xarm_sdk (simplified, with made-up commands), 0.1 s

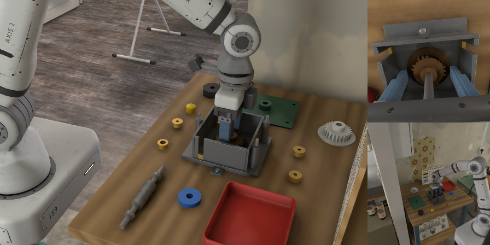R 508 163 905, -1 0 -100, 6 100 0, 72. Base. Camera 641 -534 1412, -27 78 -56, 95 33 0
arm.set_servo_cartesian([508.0, 163.2, 905.1, 179.9, -0.4, 176.6])
arm.set_gripper_position(560)
base.move(0.0, 0.0, 0.0)

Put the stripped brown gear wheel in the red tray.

arm.set_servo_cartesian([508.0, 163.2, 905.9, 179.7, 0.1, 176.6])
arm.set_gripper_position(251)
base.move(0.1, 0.0, 0.0)
